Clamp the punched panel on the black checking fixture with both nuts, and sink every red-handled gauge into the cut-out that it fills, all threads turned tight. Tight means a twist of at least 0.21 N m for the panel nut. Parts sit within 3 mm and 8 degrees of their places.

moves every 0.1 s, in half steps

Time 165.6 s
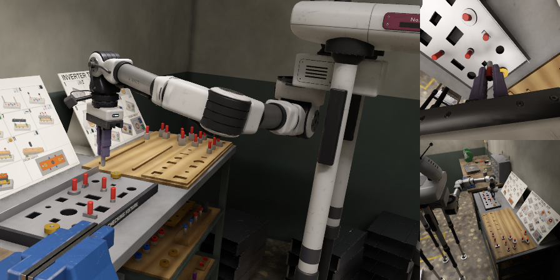C514 R437582504501600500433501575011e511536456

R450500401
R450500401
R450500401498502501500
R450500401
R451502403
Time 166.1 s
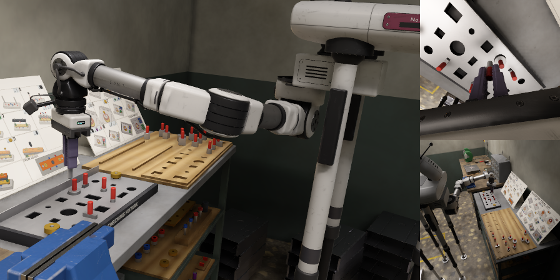C514 R424582477501600500434501575011e511536457

R455516413
R462534425
R476546456
R490544485
R498528501
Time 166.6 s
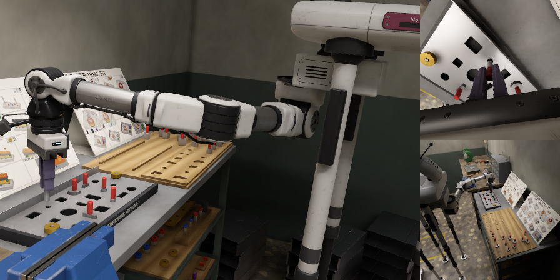C514 R418591464501600499434501575011e507540459

hold
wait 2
R501500502
R503502503
R503504501501500502500
R502508499
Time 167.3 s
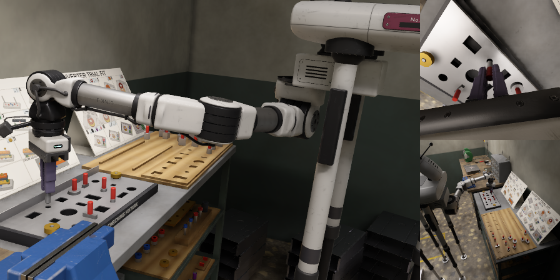C514 R418592465500600499434501575011e508541459

R500510500
R501512502
R501512502
R500512500
R500512500
